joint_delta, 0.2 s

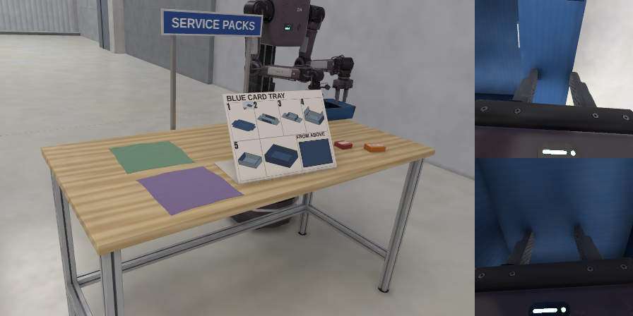R joints 0 2 -45 93 33 -93 -72, 359 -3 15, 0 1 -100, 99 -10 0, 59. L joints -7 -5 0 110 -28 -104 -160, 398 182 80, 1 3 -100, 10 99 3, 47. Torso joints 846. Base. Camera 1780 -1539 533, -75 55 -37, 57 82 7

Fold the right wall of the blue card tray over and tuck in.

R493498504489497514495501 L498480520493498505481499 T497 B500500500
